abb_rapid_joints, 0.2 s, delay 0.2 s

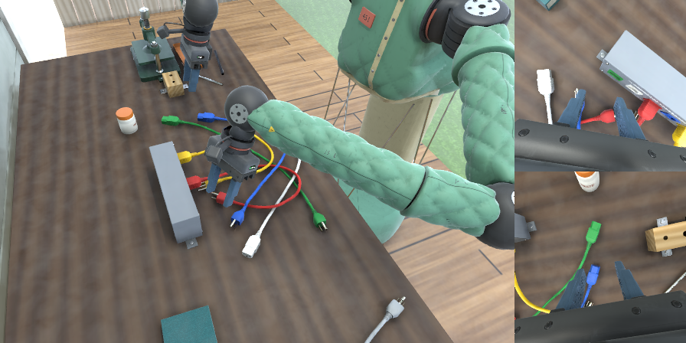R joints 97 46 -92 119 80 -88 83, 717 -152 122, 25 -5 -97, -18 -98 0, 46. L joints 76 47 -72 109 61 -92 71, 830 225 88, 40 8 -91, 23 -97 2, 46. Torso joints 551. Camera 1036 683 712, -37 -56 -74, -84 54 1
T_ROB_R: MoveAbsJ [96.8,46.3,-92.3,119.0,80.1,-88.1,83.5], vmax, fine, tool0;
T_ROB_R: g_MoveTo 45.8;
T_ROB_L: MoveAbsJ [76.4,47.1,-72.0,108.8,60.6,-91.7,70.6], vmax, fine, tool0;
T_ROB_L: g_MoveTo 45.8;
Set_torso [550.7];

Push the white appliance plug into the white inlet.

T_ROB_R: MoveAbsJ [96.8,46.3,-92.3,118.9,80.1,-88.1,83.5], vmax, fine, tool0;
T_ROB_L: MoveAbsJ [74.2,52.4,-70.4,106.9,60.6,-93.2,75.3], vmax, fine, tool0;
